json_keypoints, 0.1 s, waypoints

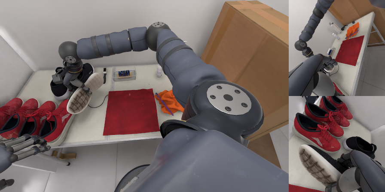R 575 -155 160, -23 -18 -96, 82 49 -29, 55, tips 18 10 127, 21 78 126, 3 81 126, -13 86 122, -28 87 109. L 369 100 262, 18 -15 -97, -6 98 -17, 88, tips 15 5 124, 21 -99 125, 4 -98 125, -13 -99 122, -27 -95 107. Camera 100 -56 628, 39 -46 -80, -76 -65 0
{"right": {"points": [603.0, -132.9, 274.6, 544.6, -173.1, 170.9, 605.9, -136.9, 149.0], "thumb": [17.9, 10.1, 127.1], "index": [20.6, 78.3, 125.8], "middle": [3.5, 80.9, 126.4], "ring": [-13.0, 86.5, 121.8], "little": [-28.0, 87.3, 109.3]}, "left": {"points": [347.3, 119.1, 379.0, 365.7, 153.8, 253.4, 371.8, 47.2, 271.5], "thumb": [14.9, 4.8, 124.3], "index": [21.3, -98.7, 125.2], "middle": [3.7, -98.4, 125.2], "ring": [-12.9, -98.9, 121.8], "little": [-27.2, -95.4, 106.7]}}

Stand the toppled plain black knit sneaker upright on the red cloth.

{"right": {"points": [564.7, -147.6, 318.1, 533.2, -180.1, 203.1, 586.8, -155.7, 196.8], "thumb": [16.5, 32.5, 126.2], "index": [20.1, 55.8, 120.8], "middle": [4.1, 67.0, 122.8], "ring": [-12.5, 82.8, 121.6], "little": [-27.5, 85.6, 109.8]}, "left": {"points": [345.2, 118.7, 378.9, 363.8, 153.3, 253.4, 369.9, 47.0, 271.4], "thumb": [14.9, 3.9, 124.3], "index": [21.2, -97.8, 125.2], "middle": [3.7, -98.6, 125.2], "ring": [-12.8, -99.1, 121.7], "little": [-27.9, -98.8, 104.8]}}
